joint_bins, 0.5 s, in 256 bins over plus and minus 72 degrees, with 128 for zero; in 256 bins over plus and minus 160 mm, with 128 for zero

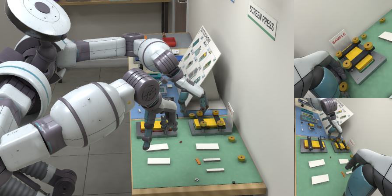R joints -7 99 59 118 112 -65 -13, 610 -349 165, -1 0 -100, 66 75 0, 85, tips 21 -14 152, 21 128 153, 9 54 93. L joints 117 40 -78 115 53 -83 67, 749 51 20, -1 0 -100, -99 12 1, 33, tips 21 -31 153, 34 -85 154, 9 -85 155. Torso joints 279. Camera 593 -1417 838, -2 89 -45, 100 1 -2

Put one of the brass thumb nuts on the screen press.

128 128 128 128 128 128 128 183 128 128 128 128 128 128 128 128 128 128 128 128 128 128 128 128 37 128 122 128 128 134 128 128 135 128 128
